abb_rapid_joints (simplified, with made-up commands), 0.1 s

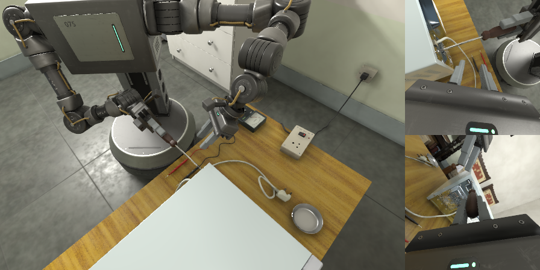R joints 29 -9 -86 107 49 -40 103, 422 238 254, 72 69 -1, 17 -16 97, 22. L joints 112 79 -108 116 -56 25 -122, 454 367 267, 21 -60 -77, -97 -24 -8, 35. Torso joints 430. Camera 821 407 801, -58 -6 -81, -3 100 -6
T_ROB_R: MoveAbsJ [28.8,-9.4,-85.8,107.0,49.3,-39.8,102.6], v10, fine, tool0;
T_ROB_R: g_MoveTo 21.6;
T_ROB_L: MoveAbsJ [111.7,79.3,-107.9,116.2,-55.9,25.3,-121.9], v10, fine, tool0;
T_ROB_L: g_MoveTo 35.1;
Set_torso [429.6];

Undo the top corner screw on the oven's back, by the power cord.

T_ROB_R: MoveAbsJ [29.0,-9.4,-86.0,106.7,49.2,-39.4,102.0], v20, fine, tool0;
T_ROB_R: g_MoveTo 12.3;
